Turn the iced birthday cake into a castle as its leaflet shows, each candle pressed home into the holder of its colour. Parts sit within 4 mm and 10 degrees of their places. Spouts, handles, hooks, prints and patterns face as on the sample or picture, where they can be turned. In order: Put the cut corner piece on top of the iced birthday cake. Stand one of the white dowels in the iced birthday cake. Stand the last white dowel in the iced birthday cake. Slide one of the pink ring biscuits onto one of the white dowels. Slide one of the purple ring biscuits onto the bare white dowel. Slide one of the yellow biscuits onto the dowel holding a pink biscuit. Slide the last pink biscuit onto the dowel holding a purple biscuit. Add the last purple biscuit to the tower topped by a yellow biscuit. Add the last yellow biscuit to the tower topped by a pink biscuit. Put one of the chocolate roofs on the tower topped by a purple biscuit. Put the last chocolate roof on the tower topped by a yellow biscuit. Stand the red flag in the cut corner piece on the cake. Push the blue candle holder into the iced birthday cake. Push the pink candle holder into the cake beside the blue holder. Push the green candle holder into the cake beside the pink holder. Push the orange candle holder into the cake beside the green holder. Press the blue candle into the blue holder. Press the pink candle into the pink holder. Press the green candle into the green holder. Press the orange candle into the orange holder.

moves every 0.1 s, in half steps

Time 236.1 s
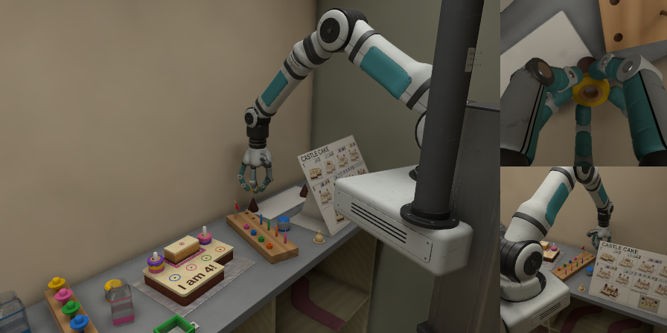C518 R504620542500600500421500562039t500485645i521493646m520528646r481526646l482494646e556492483

R449480407
R449480407r507494497
R450478409
R450478409
R451480408
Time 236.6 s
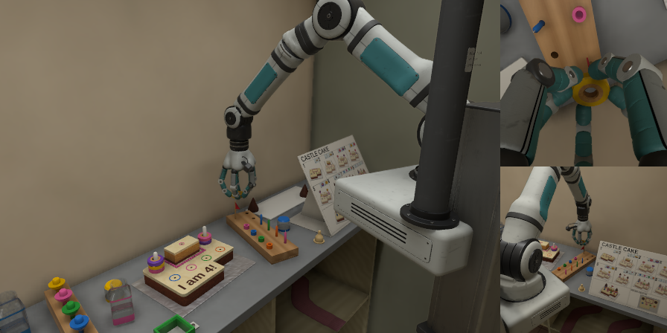C518 R489615517500600500421500562039t500485646i521493646m521528646r481526646l482494646e551486470

R448480408
R449480407
R449482407
R450488409
R451508415
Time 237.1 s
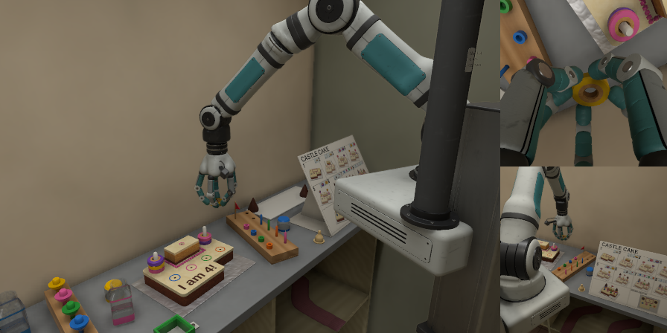C518 R474610492500600500421500562039t500485646i521493646m521528646r481526646l482494646e546484457

R459528423m494493497l505503498
R474540449
R489542477
R499526493
hold
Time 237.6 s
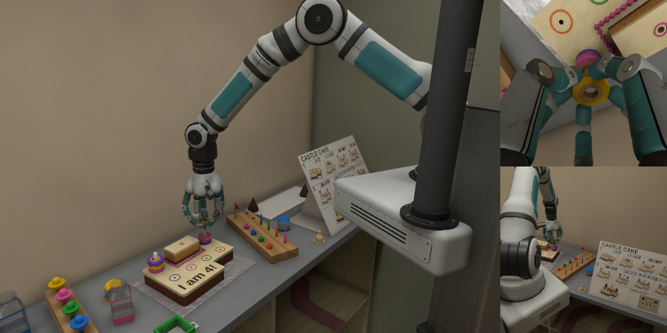C518 R467620480500600500421500562039t500485646i521493646m520528646r481527646l482494646e539489454

hold
hold
hold
R502504501
R504510502
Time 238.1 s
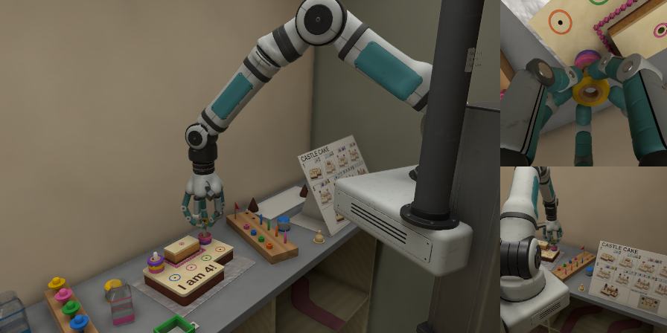C518 R467621480500600500421500562039t500485646i521493646m520528646r481527646l482494646e539489454

R504514502
R504520500
R503530499
R503534499
R503524499i492504496m494494497l505501497
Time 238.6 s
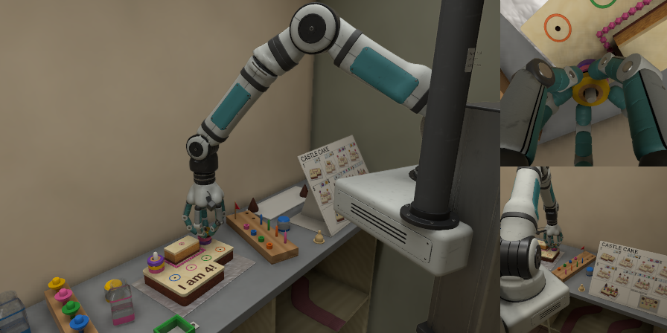C518 R467628481500600500421500562039t500485646i521493646m520528646r481527646l482494646e536494455

R503510499
R503502499
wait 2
Rt500497500i502499500m501502500r499502500l498499500
hold
Rt500497500i502499500l498499500
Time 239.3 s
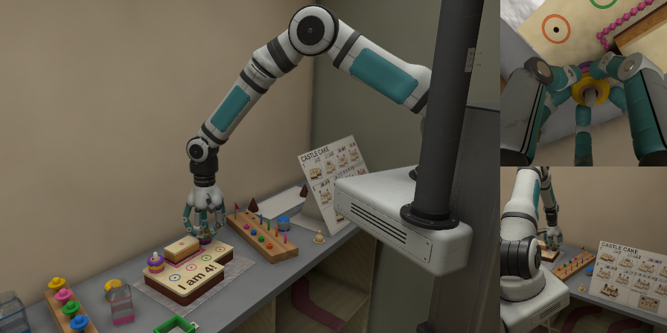C518 R467629481500600500421500562042t500483646i522493646m521529646r479528646l480493646e536494455

Rt500497500i502500500m501502500r499502500l498499500
Rt500496500i502500500m502502500l498499500
Rt500497500i502499500m502503500r498502500l498500500
Ri503499500r498502500l497500500
Ri503499500
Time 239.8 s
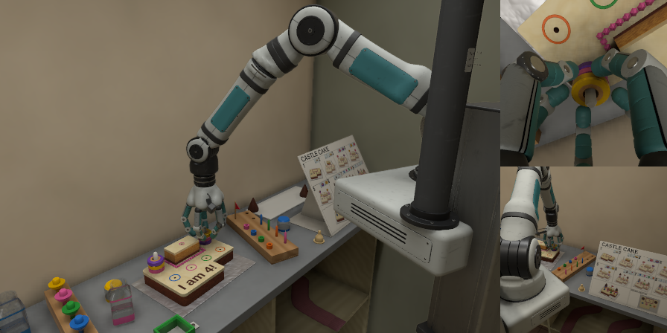C518 R467629481500600500421500562050t500478646i525492646m523532646r477530646l477492646e536495455

Rl497500500
Rt500499501l498500501
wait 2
R505474503
R510452512
R523442539
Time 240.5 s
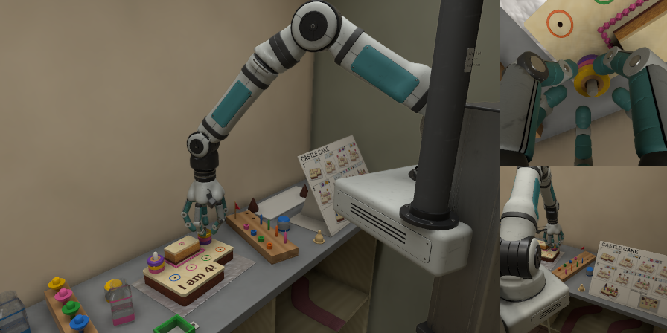C518 R468624482500600500421500562051t500477647i527491646m524532646r477531646l475492647e538491455

R537448564
R545466579
R548486587
R549498590
R550502591
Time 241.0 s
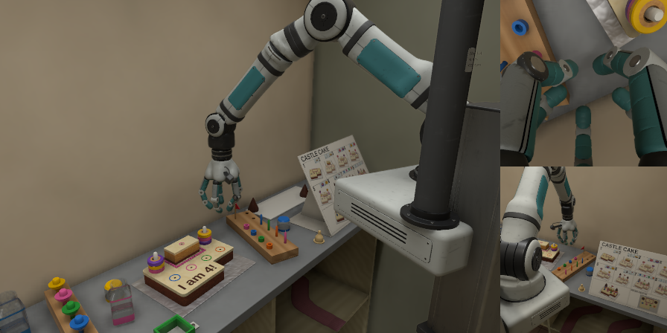C518 R479617503500600500421500562051t500477647i527491646m524532646r477531646l475492647e546487464

R551504589
R551504589
R549504588
R549504590
R551506589
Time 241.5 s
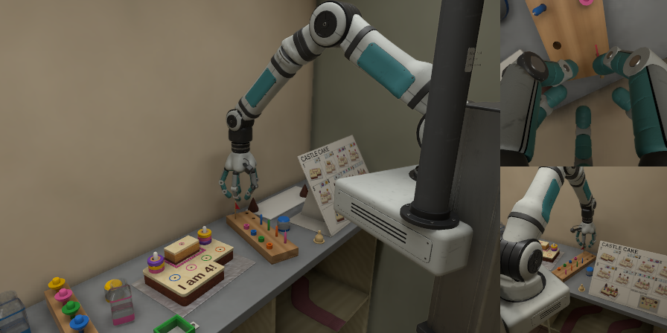C518 R492619528500600500421500562051t500477647i527491646m524532646r477531646l475492647e551491476

R551508589
R549520585
R541532577
R528538550
R517538524
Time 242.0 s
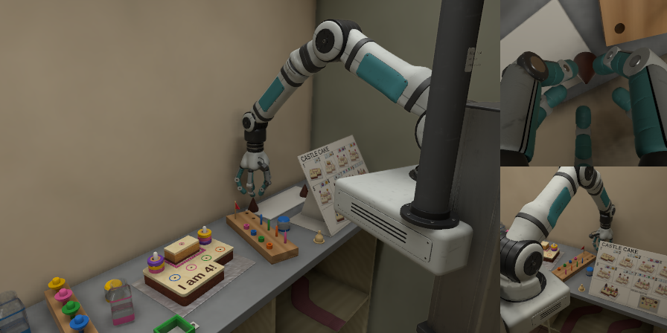C518 R503626550500600499421500562051t500477647i527491646m524532646r477531646l475492647e555500488

R508524506
hold
hold
hold
Rt500504500i498501500m502502500r498504500
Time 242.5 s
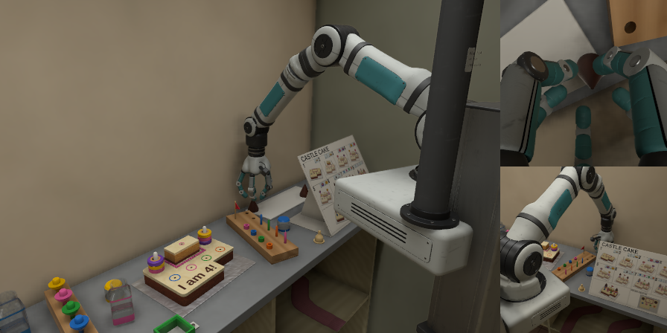C518 R504629551500600500421500562051t500478647i527491646m524532646r477531646l475492647e555502489

hold
hold
hold
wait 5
R503512499
R503530499
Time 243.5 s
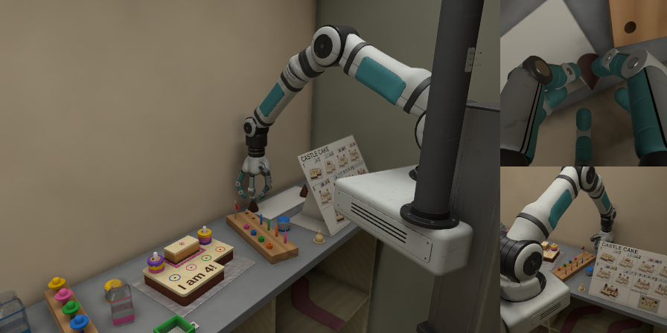C518 R504630551500600500421500562053t500481647i525492646m525534646r475535646l475492647e554503490

R503546499
R501552498
R501544498
R503528499
R503512499
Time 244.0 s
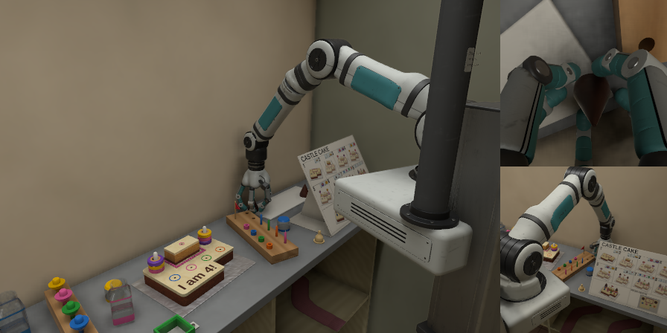C518 R504642550500600500421500562053t500481647i525492646m525534646r475535646l475492647e552510493

R503502499
Ri501500501
Rl500499500
Rt500502500i499500500m499499500r500499500l502500500
Rt500505500i495502500m497497500r502496500l505501500
Rt500505500
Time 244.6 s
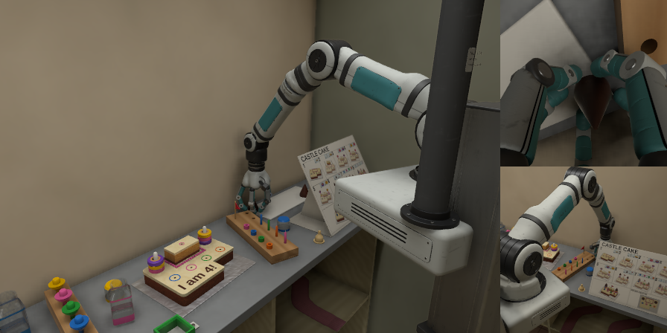C518 R504643551500600500421500562048t500485647i523493647m524533646r476533646l477493647e552511493

Rt500505500i495502500m497497500r503497500l505502500
Rt500505500i494502500m498496500r503497500l505502500
Rt500505500i499500499m498496500r503497500l505502500
Rt500502500m498496500r502496500l505501500
Rt500499500m500501500r499500500l505501500
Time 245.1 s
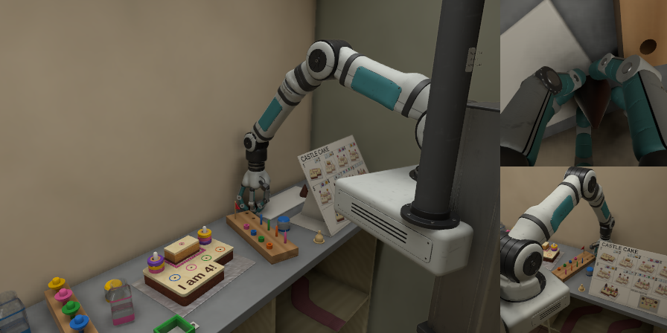C518 R504643550500600500421500562040t500489647i520494647m522530647r478530647l484495647e552511493

Rl503501500
Rt500505497i495502498m496495498r503496498l504502497
Rt500509496i490503496m493490497r507492497l508503495
Rt500510495i488504494m491487495r508489496l511504493
hold
Ri494502496m491488495
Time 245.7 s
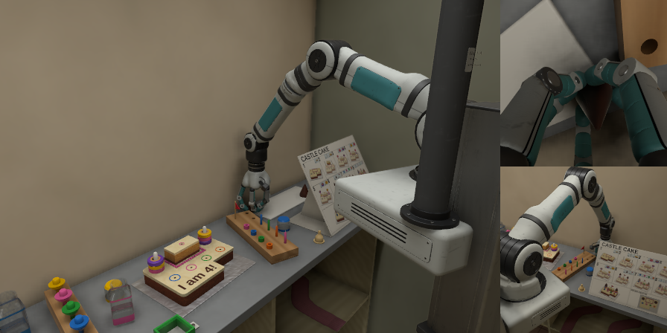C518 R504643551500600500421500562037t500492646i514495644m522530646r479527646l487495645e552511493

Ri494502497
R503494499
R503472499
R501444498
R497418489
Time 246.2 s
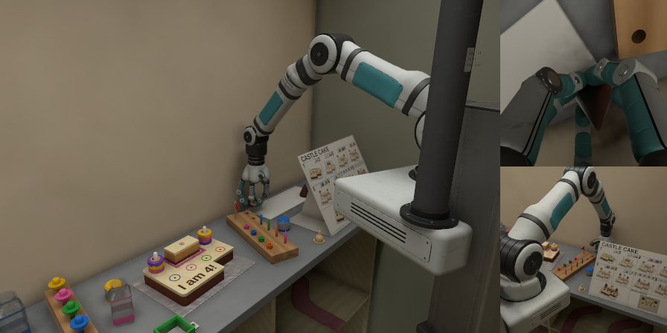C518 R504635550500600500421500562037t500492646i514495644m522530646r479527646l487495645e553507491

R489406474m490489495r507492497l509503495
R474416451
R460438428
R451462415
R448478408
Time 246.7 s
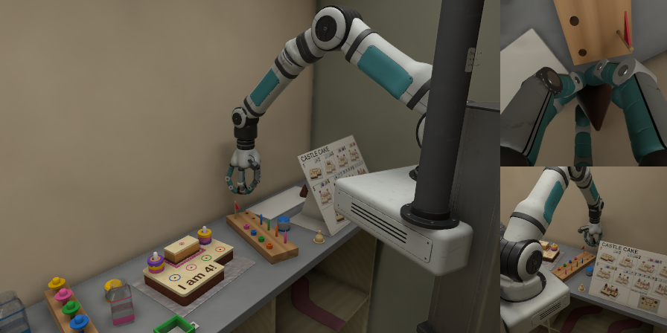C518 R493618533500600500421500562037t500492646i514495644m522530646r479527646l487495645e553492479

R447488406
R447490406
R449490407
R449490407
R447490406i495503497m489489495r508492496l508504495
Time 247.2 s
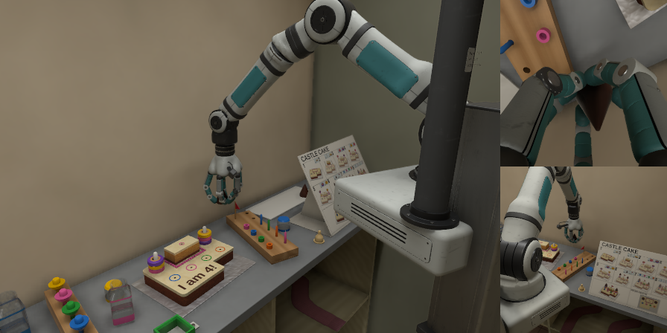C518 R480616510500600500421500562037t500492646i514495644m522530646r479527646l487495645e546489467

R447490406
R447490406
R447490406
R449490407
R449490407
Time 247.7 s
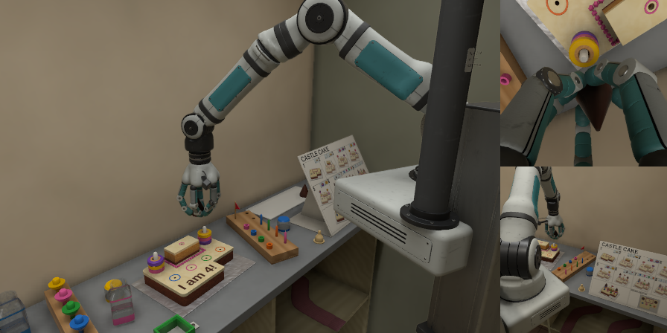C518 R463614481500600500421500562037t500492646i514496644m522530646r479527646l487495645e540489454

R447490406
R447490406
R449490407
R449492407
R450504409
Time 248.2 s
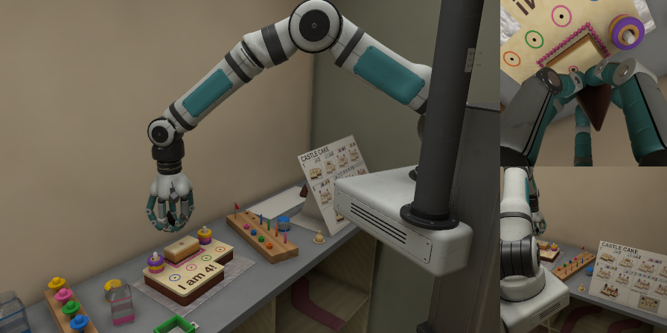C518 R448612456500600500421500562037t500492646i514496644m522530646r479527646l487495645e533493443

R453518416
R469530442
R484536469
R497524489t499507496l507503496
hold
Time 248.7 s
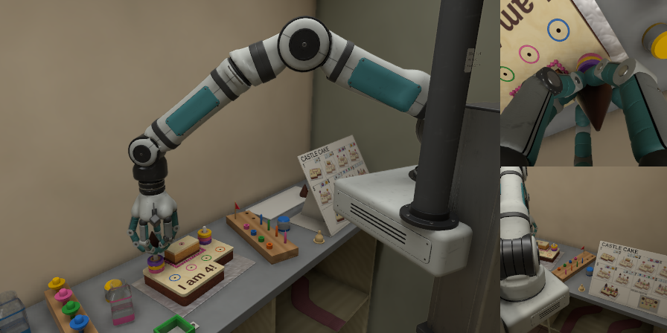C518 R441620445500600500421500562037t500492646i514496644m522530646r479527646l487495645e527501437

hold
hold
R504502502500498500500
R504508502t499507496i496502498r509491495
R502514501
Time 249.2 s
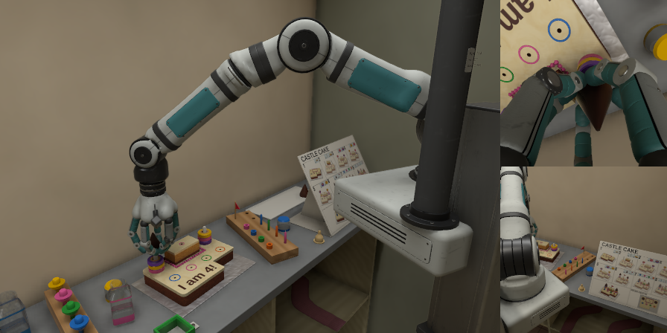C518 R441621445500600500421500561037t500492646i515495644m522530646r479527646l487495645e527502437

R502518501
R503518499
R503516499
R503512499
R503506499
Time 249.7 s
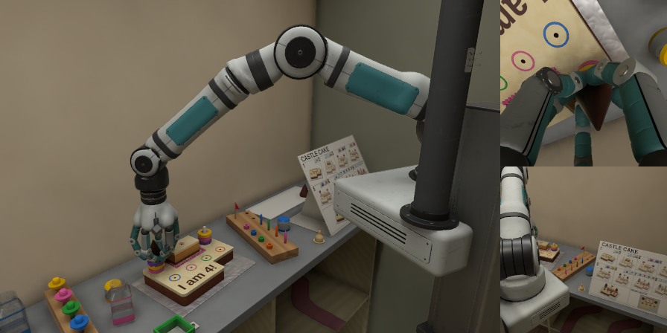C518 R441626445500600500421500561037t500492646i515495644m522530646r479527646l487495645e525505437

R503500499
hold
hold
Rt500497500i502499500m502503500r499502499l498499500
Rm502502500
Rt500497500i502499500m501502499r499502499l498499500
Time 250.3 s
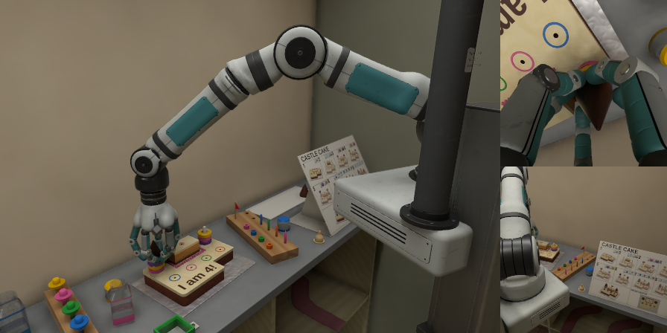C518 R441626445500600500421500561042t500490646i516495644m523532647r478529645l485494646e525505437

Rt500497500i502500500m501502499r498503500l498500500
Rt500497500i502500500m502503500r497504501l498500500
Rt500497500i502499500r498503501l498500500
Rt500497501i502499500m502502501l498499500
Ri504499502r500501501l497499501
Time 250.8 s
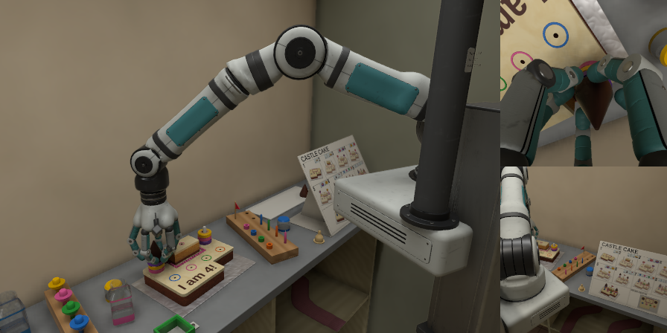C518 R441626445500600500421500561050t500485646i519494644m525535646r476532646l483494645e525505437

Ri505499502l496499501
Rt500499500i504499502m501501500
hold
hold
R503472499
R503442499
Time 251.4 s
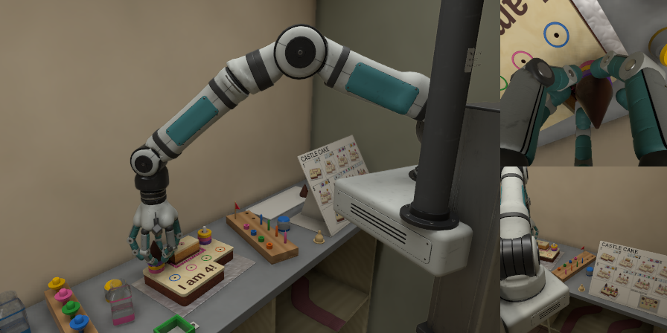C518 R441624445500600500421500561052t500484646i523493647m526536647r476533647l479493646e526504437

R503412499
R506396501
R516394513
R528406530
R544430554
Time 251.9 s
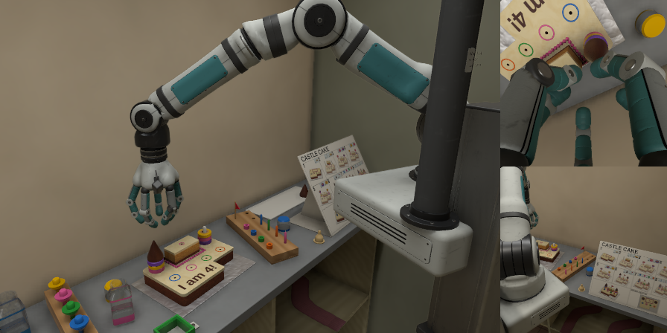C518 R444599448500600500421500561052t500484646i523493647m526536647r476533647l479493646e535489438

R558458575
R567480584
R569494585
R568500586
R568502586
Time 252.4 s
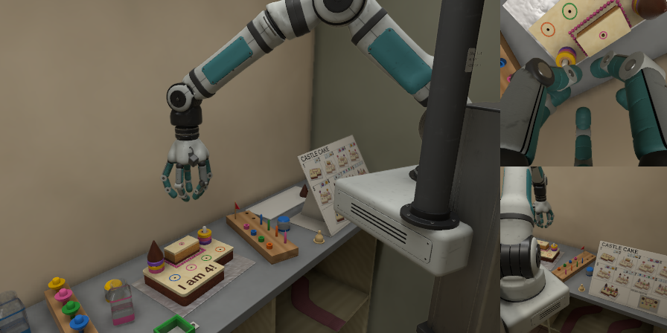C518 R461594471500600500421500561052t500484646i523493647m526536647r476533647l479493646e546479446

R571502585
R571502586
R571502586
R569502585
R568502586
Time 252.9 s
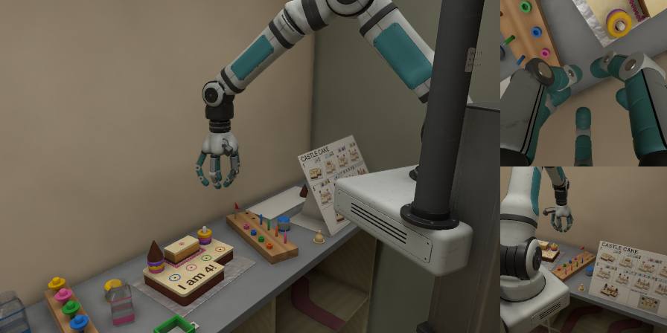C518 R480595495500600500421500561052t500484646i523493647m526536647r476533647l479493646e555475455

R568502586
R571500585
R571500585
R569502585
R569504585
